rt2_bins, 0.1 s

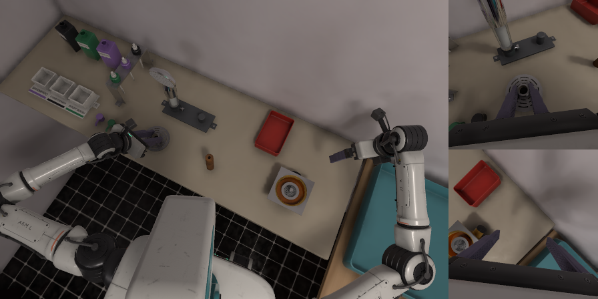R 585 -333 137, 15 9 -98, 49 -87 0, 128. L 458 348 22, 56 -21 -80, -35 -94 0, 31. Camera 158 -25 992, 33 11 -94, 34 -94 1

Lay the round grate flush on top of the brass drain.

0 128 128 128 128 128 128 0 128 127 134 128 128 128 214
